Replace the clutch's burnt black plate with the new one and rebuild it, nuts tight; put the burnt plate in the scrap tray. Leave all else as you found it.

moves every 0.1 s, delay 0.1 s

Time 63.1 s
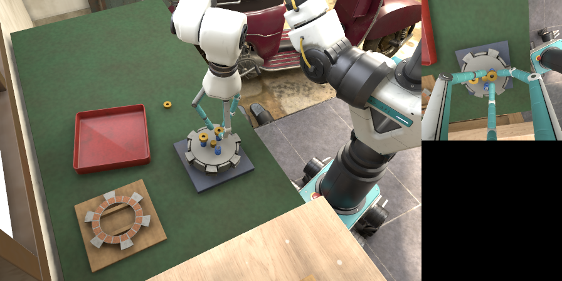C555 R508671380500600500588501452026t500480699i517510699m484510699e530577464

R501505500500576500500e499499498
R502504500500572500500i502502501e505493495
R502503500500551500500e506492495
R502501500500528500500t500503500i497498500m502498500
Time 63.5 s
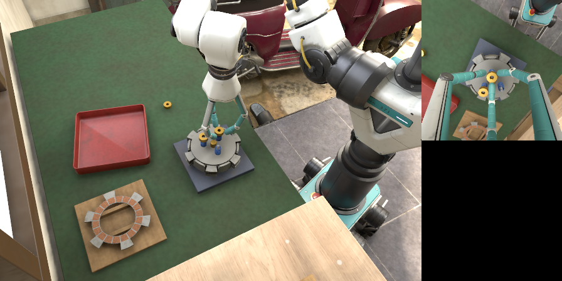C555 R508673380500600500529500404028t500479700i517510700m482510699e531576463

R502499500t500506500i495497500m504497500
R501498500500503500500
Rt500506500i495497500m505498500
Rt500505498i494496498m505497498
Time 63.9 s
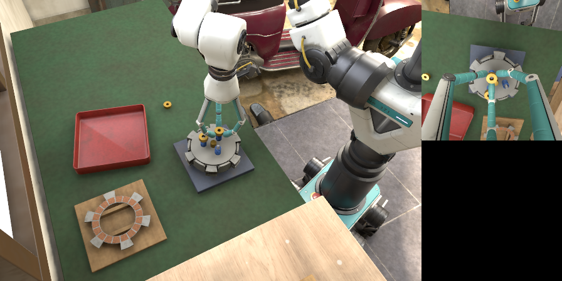C555 R509674380500600500504500400021t500483700i515509700m485508700e533573462

R501499500t500512496i485491494m514492495
Rt500518492i477487489m522487490
Rt500520492i475486488m524486489
hold
R501498499500488501500t500518493
R501498499500465500500
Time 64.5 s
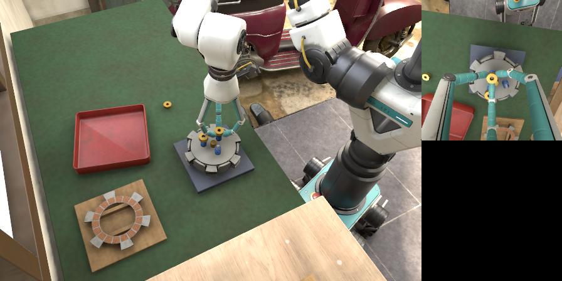C555 R508674380500600500505500400017t500486699i513508700m487508699e533574462

R501498499500444500500
R501498500500432500500
R501498500500428500500
R501498500500427500500
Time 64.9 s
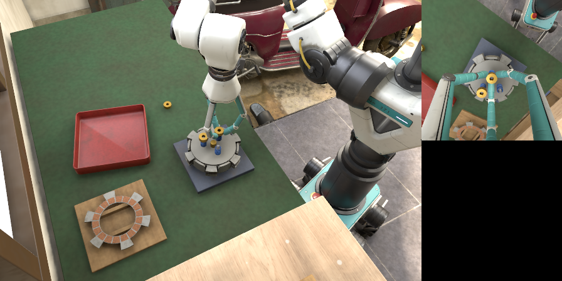C555 R509674380500600500563500423017t500485699i512508699m486507699e524583466

R501498499500427500500i477484489m525488490
R501498499500427500500e475533506
R501498499500428500500
R501498500500428500500
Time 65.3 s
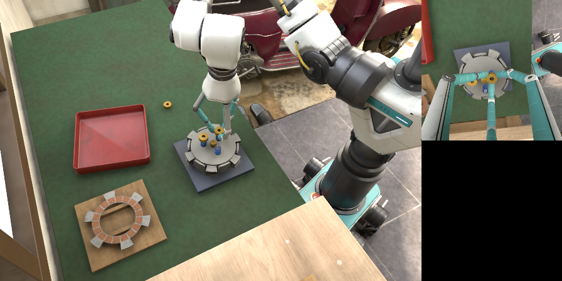C555 R508674380500600500599500488017t500485698i512508699m486507699e518591468

R502498500500428500500
R502498500500427500500
R502498500500427500500
R502498500500427500500
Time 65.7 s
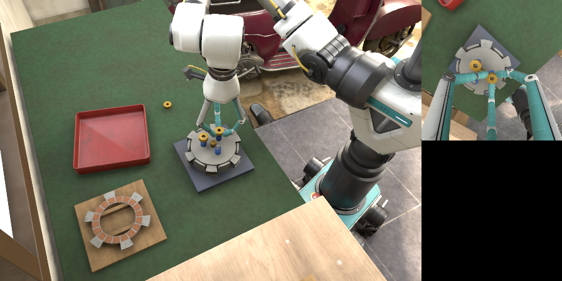C555 R508674380500600500567500575017t500485698i512508699m486507699e512600468

R502498500500427500500
R502498500500427500500
R502498500500428500500e490519501
R501498500500428500500
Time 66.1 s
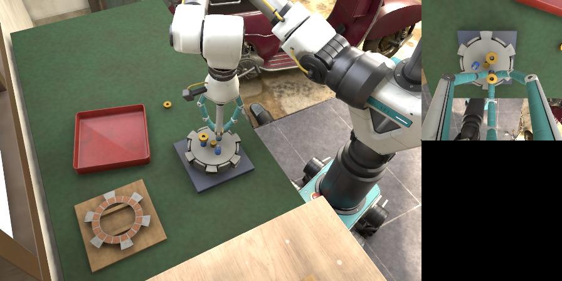C555 R508674380500600500486499599017t500485698i512508699m486507699e509604468

R501498500500427500500
R501497501500427500500
R501498500500427499500t500518494i477484489m525489489
R501498500500428499500
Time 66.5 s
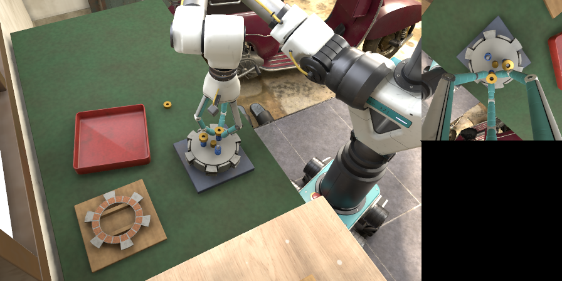C555 R508673380500600500416499554017t500485699i512508699m486507699e507608468

R501498500500427500500
R501498500500427500500e494512500
R501498500500427500500
R501498500500428500500
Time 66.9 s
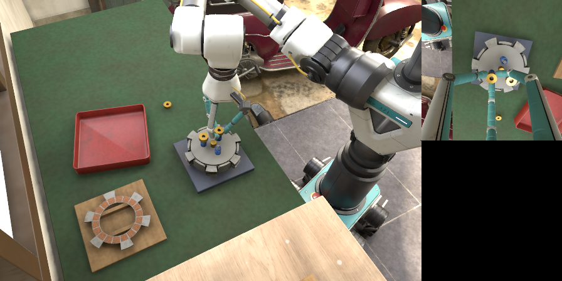C555 R508673380500600500404500471017t500485699i513507699m487507699e505611468

R501498500500440500500t500509497i488492495m512494495
R501498500500461500500t500501500i499500500m500500501
R501496500500495500500t500499500i500501500m499500500
R501494500500531500500t500499500i501501500m498501500e500501500
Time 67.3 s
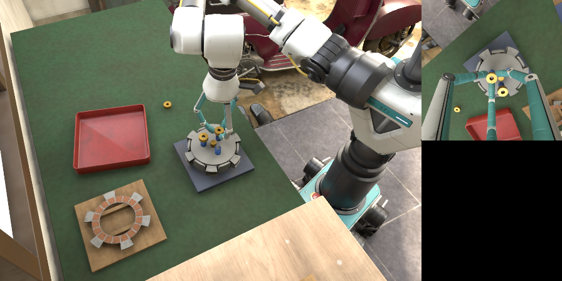C555 R508673380500600500440500420020t500484699i514508700m486508700e504612468

R501492500500557500500i500500499m500500499
R502491500500570500500t500500499m499501500
R502492500500574500500t500496500i504503500m496502500
R502495500500576500500t500494500i505503500m496503500
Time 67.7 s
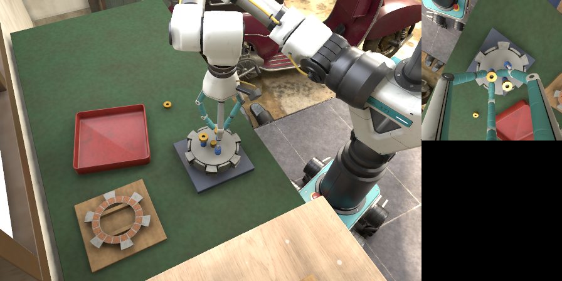C555 R508671380500600500404500471022t500482699i516508699m485509699e506610468

R502497500500576500500t500496501
R501498500501576500500i501501500e504494502
R501498500501575501500m499500500
R501499499500576501500
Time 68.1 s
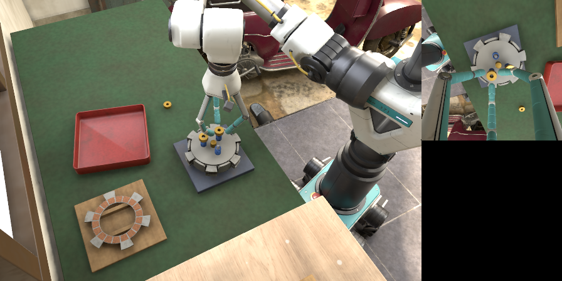C555 R508670380500600500412500548032t500477699i520511699m481511699e507607468

R502499500500576501500
R502499500500576500500
R502499500500575500500e507491502
R501499500500575500500
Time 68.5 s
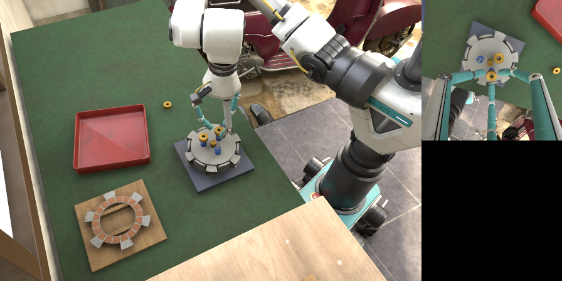C555 R508670380500600500483500599032t500477700i520512700m481511699e510603468

R502498500500575501500
R502498500500576501500e510487501
R502499500500576501500
R501499500500576500500
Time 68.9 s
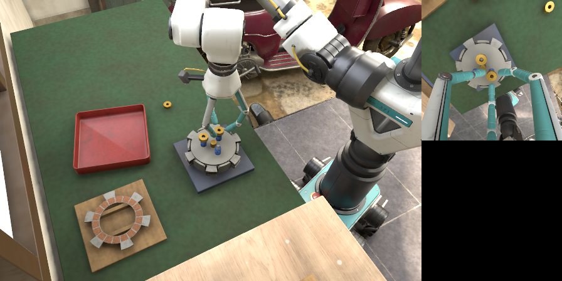C555 R508670380500600500574500567032t500477700i520512700m481511699e514596469

R501499500500576500500
R501498500500575500500
R502499500500575500500t500502499i497498499m502499499
R501500500500575500500t500509498i490494497m510495498
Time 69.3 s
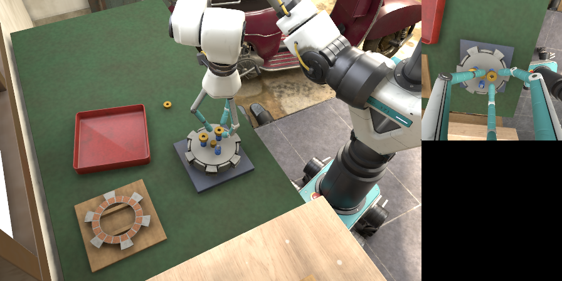C555 R508670380500600500599500484032t500478700i520511699m481511699e521587468

R501502500500576500500t500503499i497498499m503499499e522473491
R501504499500576500500t500508498i490494497m510494497
R501505500500576500500t500495501i505503502m495503502
R501505500500575501500i505504502m494503502
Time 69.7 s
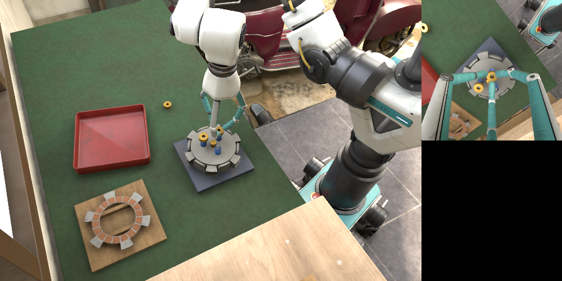C555 R508671380500600500549500413018t500484698i514506697m487508697e530576464

R501505500501562501500t500495502i506505503m493503503e522476484
R501502500500539500500i502502501m497501501e509490492
R501500500500518500500t500504500i496498500m504497500
Rt500506500i494497499m504497500e495504502
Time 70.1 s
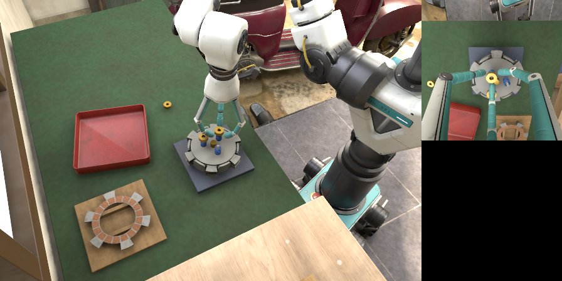C555 R509673380500600501485501401031t500478700i519511700m482511700e536570460

R501499500500502500500t500506500m505497500
Rt500505500i495497500m504497500
Rt500500499i500499500m501500500
Rt500508497i491495496m509495496
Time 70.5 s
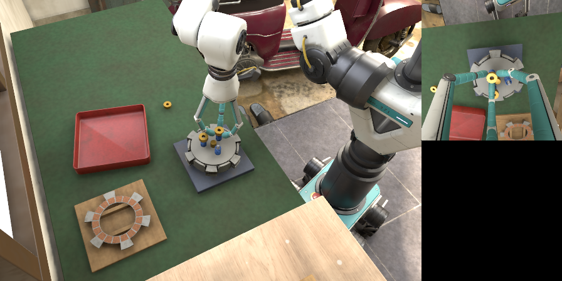C555 R508673380500600500482500402021t500483700i515509700m486508700e536571460

Rt500515494i482490492m518490492
Rt500521493i475486489m524486489
Rt500520493
hold
hold
R502497499
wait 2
R502498499500476500500
R502498499500451500500
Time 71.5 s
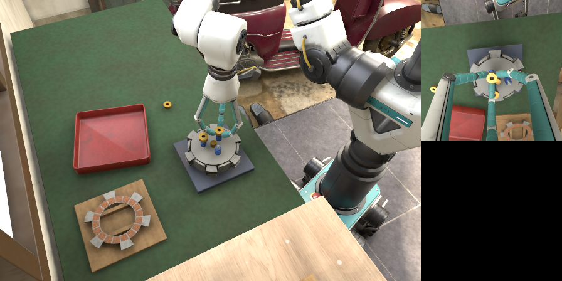C555 R508673380500600500483501401017t500485699i513508699m487507699e535571460

R501498499500432500500
R501497499500426500500i479485490m525489489
R501497499500425500500
R502497499500424500500e469538512
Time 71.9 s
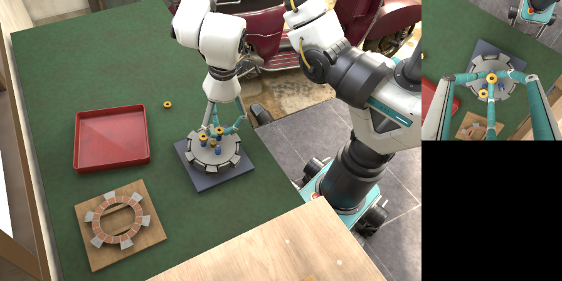C555 R508673380500600501556500417017t500485699i513508699m487507699e525582465

R502498500500424500500
R502498500500424500500
R502497500500425500500
R502497500500425500500
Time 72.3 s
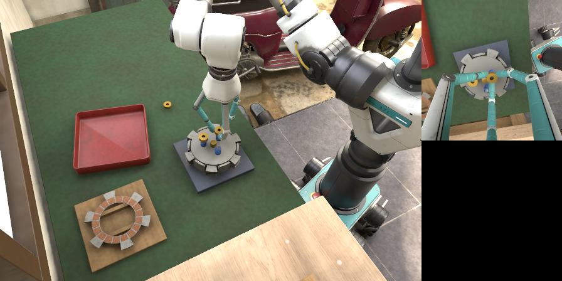C555 R508673380500600500600500492017t500485699i513508699m487507699e517593468

R502497500500425500500
R502497500500425500500
R501498500500425500500
R501498500500425500500e486522501
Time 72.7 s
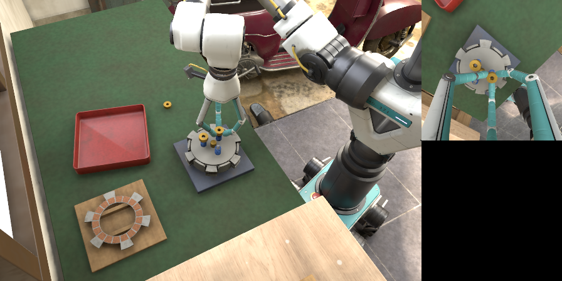C555 R509673380500600500569500572017t500485699i513508699m487508699e512599468

R501497500500425500500
R501497500500425500500
R501497500500425500500
R501497500500425500500
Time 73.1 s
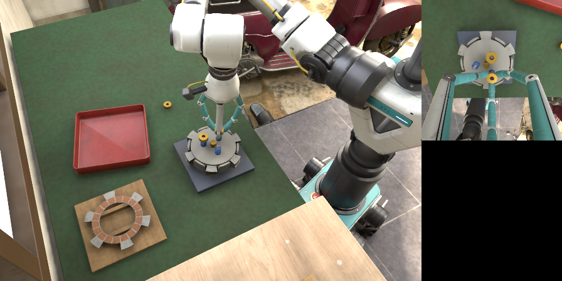C555 R509673380500600500487500599017t500485699i513508699m487508699e509604468

R501497500500425500500e492516500
R501497500500425500500
R501498499500425500500
R501497499500425500500
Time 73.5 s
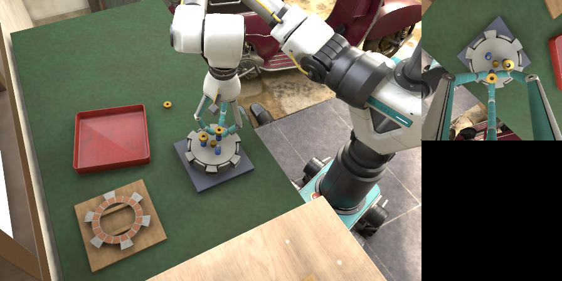C555 R509673380500600500415500553017t500485699i513508699m487507699e506608468

R501497499500425500500
R501497499500425500500t500518494i478484490m524487490
R501497499500425500500e494513500
R501497499500428500500t500514496i483488493m519490493
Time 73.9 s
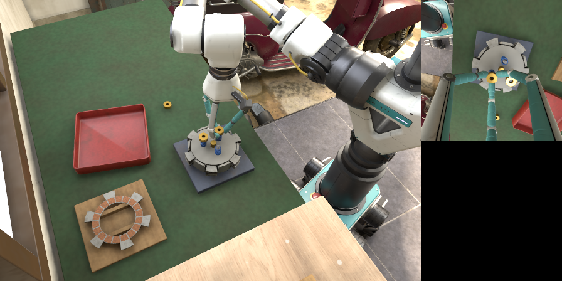C555 R508673380500600500406500467017t500485699i513508699m487507699e505611468

R501498499500448500500t500505499i494496498m507497498
R502497499500475500500t500500499i500501500m500501500
R502495500500512500500t500500499i501501500m499501500
R502493500500542500500t500502499i499500499m501500499
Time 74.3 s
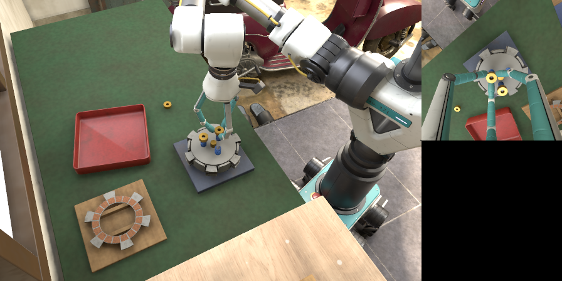C555 R508673380500600500436500423021t500483699i514509699m485507700e504612467

R502491500500562500500t500501500i500500499m501500500
R502491500500569500500t500498500i502502500m498501500
R502493500500571500500t500495500i505503500m495503500e503496502
R501496500500571500500
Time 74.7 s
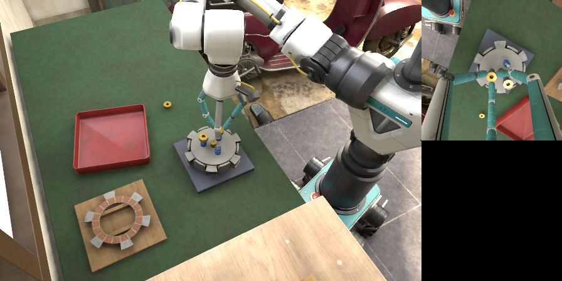C555 R509670380500600500402500482023t500482699i515510699m484509700e506609468

R501498500500571500500i503501500m497502500
R501499500500571500500
R502499500500571500500
R502499500500571501500
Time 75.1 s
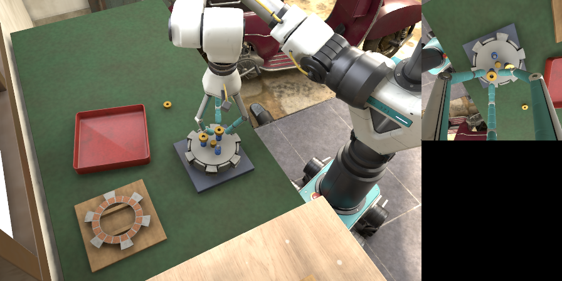C555 R508670380500600500415500553032t500478699i519512699m480511700e507607468

R502499500501571501500e505492501
R502498500501571500500
R501499499500571500500
R501498500500571501500
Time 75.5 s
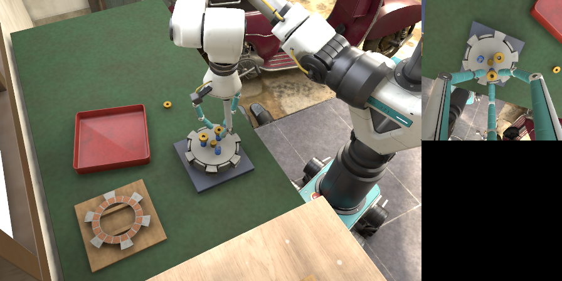C555 R509670380500600501494499600032t500478699i519511699m480511700e510602468

R502498500500571501500
R502498500500571501500e509488502
R501499500500571500500
R501499500500570500500t500501500i499499500m502499500
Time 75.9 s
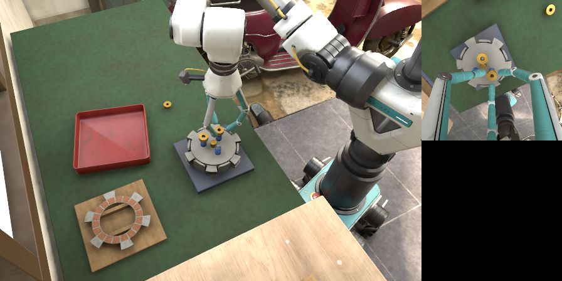C555 R509670380500600500571500571032t500478699i519511699m480511700e514596468

R501500500500571500500t500504499i495497499m506497498
R502501499500571501500t500501500i499499500m501499500
R502503499500571501500t500505499i494496498m506496498
R501505500500571500500t500499501i502501501m498501501e516480496
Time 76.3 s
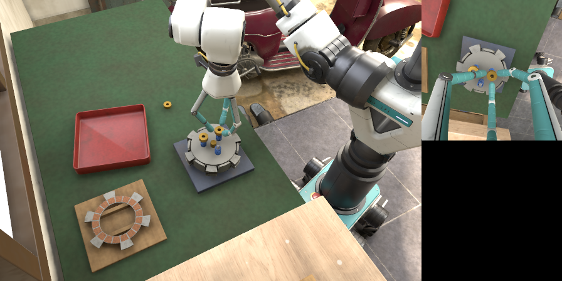C555 R508670380500600500600500505025t500480699i516510699m484509698e518591468

R501505500500571500500e517479495
R501504500500567500500e518478493
R501502500500548501500e514484494
R502500500500526501500t500503500i497499500m502499500
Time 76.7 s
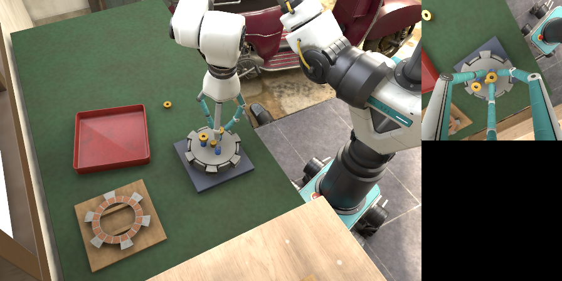C555 R509672380500600500565500424028t500479700i518510700m482510699e526580465

R501499500500510500500t500505500i495498500m504498500
R501499500t500505500i495497500
R501498500500501500500t500501500i496497500m504498500
Rt500502499i498499499m501499499
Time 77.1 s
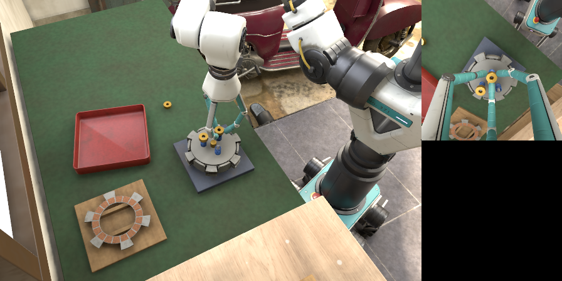C555 R508673380500600500552500415022t500483700i515509700m485509700e527580465

Rt500509497i490494496m510494496
Rt500516494i481489492m518489492
Rt500521493i475485489m524486490
Rt500519493
R502498500500487500500
R502498500500464500500t500513496i484488493m514490494
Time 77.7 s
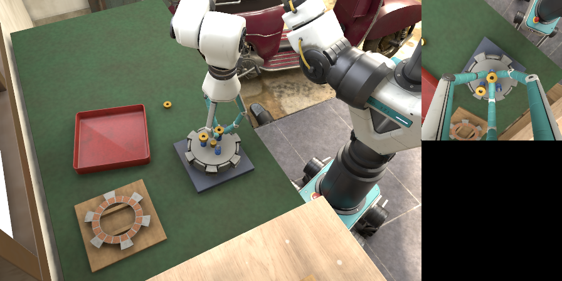C555 R508673380500600501553500415018t500485699i513509699m488508699e527580465

R502498500500443500500
R501498500500432500500i486487493m516492494
R501498500500429500500i486486493
R501498499500428500500
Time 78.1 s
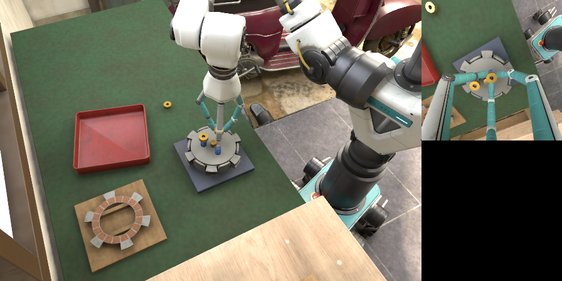C555 R509673380500600500593500464018t500484699i513509699m486507699e520589467

R501498499500428500500
R501498499500427500500i483487492m518492493
R501499500500427500500t500515495i481487492m519491493
R501498500500427500500t500516495i480486491m520489492e484525502
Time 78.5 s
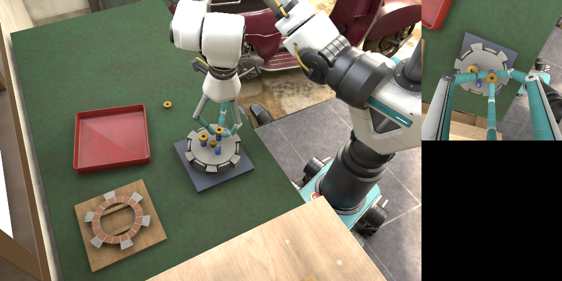C555 R508673380500600501588500547018t500485699i513508699m487508699e514596468

R501498500500428500500t500517494i479485490m522488491
R502498500500428500500i479484490
R502498500500427500500i478484490m523488490
R502498500500427500500t500518494m524488490
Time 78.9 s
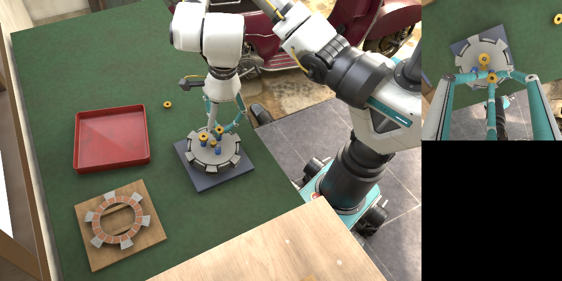C555 R508673380500600500522500598018t500485699i513509699m486507699e510602468

R501498500500427500500
R501498499500427499500
R501498500500427499500i478483489e491516500
R501498500500427500500
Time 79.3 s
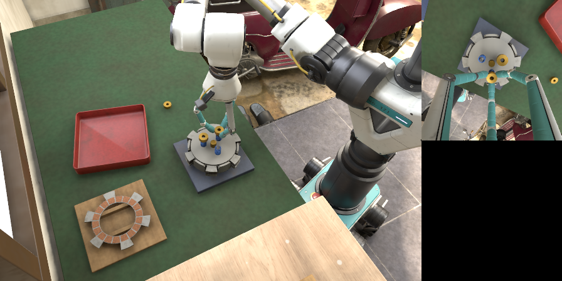C555 R508673380500600500440500580018t500485699i513508699m486507699e508606468

R502498500500427500500
R502498500500427500500
R501498499500427500500
R501497499500427500500m525489490e494513500
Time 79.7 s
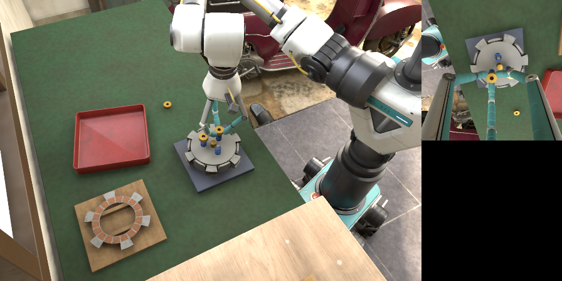C555 R508673380500600501400500505018t500485699i513508699m486507699e506609468

R501496500500428500500
R501496500500428500500
R502496500500440500500
R502498500500463500500
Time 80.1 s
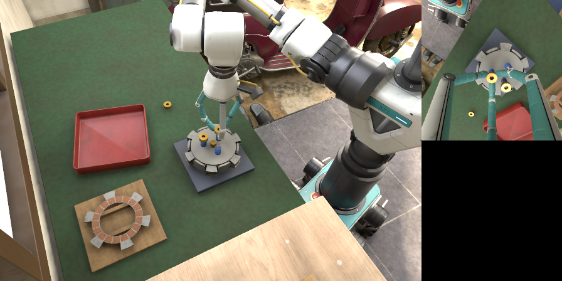C555 R508672380500600500430500428018t500485699i514507699m488508699e504612467

Ri476486490m523487490
hold
R501498500500499500500
hold
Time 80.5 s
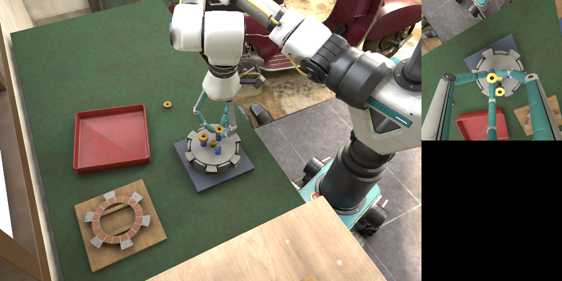C555 R508672380500600500448500415018t500485699i514507699m488508699e504612467

hold
R502491500500505500500i475486489m523486490
R501484501500511500500
R495481510500521500500
